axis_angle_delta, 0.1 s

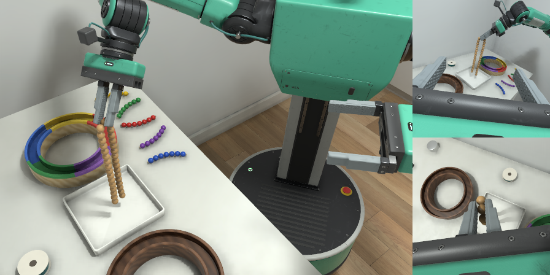R 572 -418 312, 68 -2 -73, -3 -100 0, 13. L 561 10 388, 7 -100 -7, -100 -7 2, 110. Camera 1060 -54 835, -67 -21 -71, -29 96 -1

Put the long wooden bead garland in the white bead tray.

right position: 0.2 -0.8 -0.1; rotation: -0.85 -0.21 -0.49 0.2; gripper: 0.0
left position: 0.0 0.0 0.0; rotation: -0.66 -0.75 0.07 0.1
